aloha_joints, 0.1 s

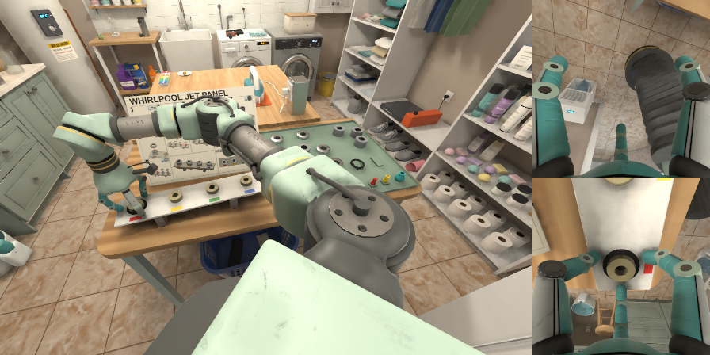R joints 84 31 -86 79 -131 110 84, 583 -195 75, 0 0 -100, -30 95 0, 63, tips 0 -40 147, 34 20 147, -34 19 147. L joints 110 25 -91 96 -111 118 -58, 483 89 261, 0 0 -100, 0 -100 0, 142, tips 0 82 147, 71 -41 147, -71 -41 147. Torso joints 380. Base. Head -59 45. Camera 69 -70 557, 36 -61 -71, -86 -51 0
[1.926, 0.430, -1.588, 1.667, -1.930, 2.052, -1.009, 1.00, 0.000, 0.082, 0.147, 0.071, -0.041, 0.147, -0.071, -0.041, 0.147, 1.473, 0.541, -1.493, 1.373, -2.281, 1.919, 1.472, 0.44, 0.000, -0.040, 0.147, 0.034, 0.020, 0.147, -0.034, 0.019, 0.147, 0.380, 0.000, 0.000, 0.000, -1.034, 0.785]

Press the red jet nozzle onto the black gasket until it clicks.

[1.926, 0.430, -1.588, 1.667, -1.930, 2.052, -1.009, 1.00, 0.000, 0.082, 0.147, 0.071, -0.041, 0.147, -0.071, -0.041, 0.147, 1.487, 0.542, -1.495, 1.375, -2.276, 1.932, 1.467, 0.32, 0.000, -0.028, 0.147, 0.024, 0.014, 0.147, -0.024, 0.013, 0.147, 0.380, 0.000, 0.000, 0.000, -1.033, 0.785]
